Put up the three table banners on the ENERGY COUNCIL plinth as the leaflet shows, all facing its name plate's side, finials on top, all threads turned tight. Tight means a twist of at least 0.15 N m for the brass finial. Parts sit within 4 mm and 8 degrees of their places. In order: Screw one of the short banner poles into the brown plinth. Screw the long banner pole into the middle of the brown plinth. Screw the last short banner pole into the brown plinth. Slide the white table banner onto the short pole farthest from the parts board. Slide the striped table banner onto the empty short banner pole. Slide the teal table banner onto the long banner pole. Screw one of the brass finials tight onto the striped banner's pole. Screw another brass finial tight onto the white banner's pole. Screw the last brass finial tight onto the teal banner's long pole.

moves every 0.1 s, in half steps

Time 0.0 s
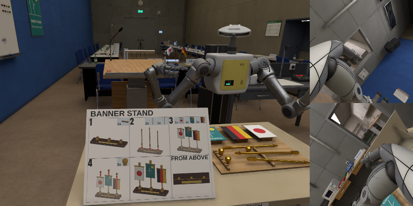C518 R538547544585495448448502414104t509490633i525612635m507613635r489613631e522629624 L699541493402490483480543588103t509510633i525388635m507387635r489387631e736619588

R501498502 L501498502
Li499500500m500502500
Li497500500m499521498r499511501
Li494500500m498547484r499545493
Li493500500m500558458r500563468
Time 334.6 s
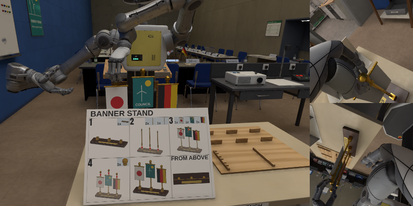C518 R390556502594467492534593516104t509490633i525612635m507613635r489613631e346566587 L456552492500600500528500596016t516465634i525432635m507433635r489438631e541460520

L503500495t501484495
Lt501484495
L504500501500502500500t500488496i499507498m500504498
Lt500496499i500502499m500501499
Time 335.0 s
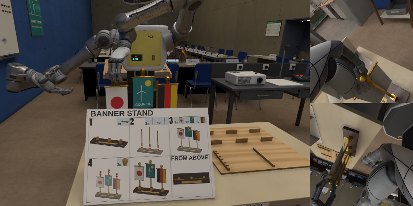C518 R390556502594467492534593516104t509490633i525612635m507613635r489613631e346566587 L456552491500600500528500596016t516465634i525432635m507433635r489438631e541460520

L501500502502502501500t500501500i500499500m500499500
Lr500499500
Lt500501500i500499500m500499500r500498500
Li500499500m500499500r500498500
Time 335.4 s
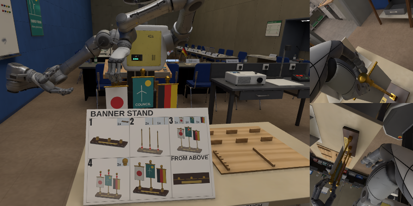C518 R390556502594467492534593516104t509490633i525612635m507613635r489613631e346566587 L456552491500600501529500596020t516468634i526430635m507431635r489437631e542460520

Lt500503500i500497500m500497500r500496500
Lt499507500i500493500m500492500r500492500
Lt499509500i499491500m500491500r500490500
Li499494500r500489500
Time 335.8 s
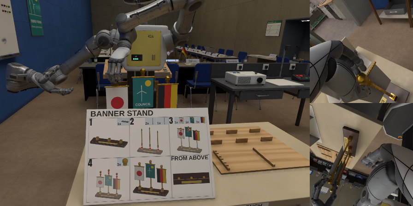C518 R390556502594467492534593516104t509490633i525612635m507613635r489613631e346566587 L456552491500600501529500596036t514475634i525422635m507423635r489427631e542460520

Lr500492500
hold
L503496503t500501500i500499500m500499500r500497500
L503488503t499503500i500497500m500497500r500496500
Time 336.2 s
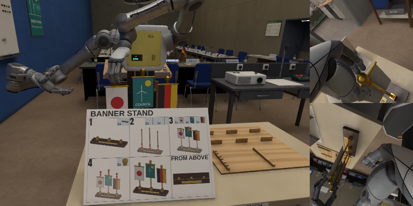C518 R390556502594467492534593516104t509490633i525612635m507613635r489613631e346566587 L457551491500600501529500596040t514477634i525421635m507421635r489420631e542460520

L501476502
L501456502
L503436505
L509418513
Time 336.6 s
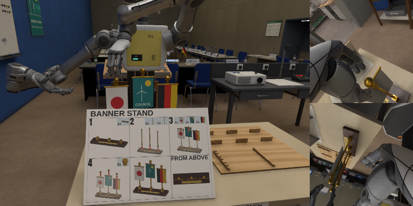C518 R390556502594467492534593516104t509490633i525612635m507613635r489613631e346566587 L457541491500600500529500596045t514480634i525418635m507418635r489418631e544456522

L516408519
L521406529
L525414536
L524436533
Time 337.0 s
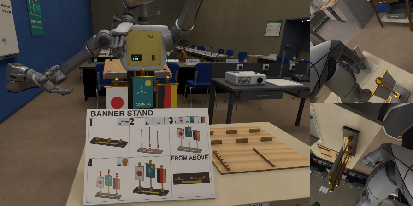C518 R390556502594467492534593516104t509490633i525612635m507613635r489613631e346566587 L461523497499600500529500596045t514480634i525418635m507418635r489418631e551447529

L518458524
L511480513
hold
hold
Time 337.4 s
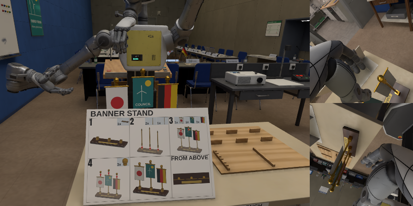C518 R390556502594467492534593516104t509490633i525612635m507613635r489613631e346566587 L463519499499600500529500596045t514480634i525418635m507418635r489418631e554444531

hold
hold
hold
hold
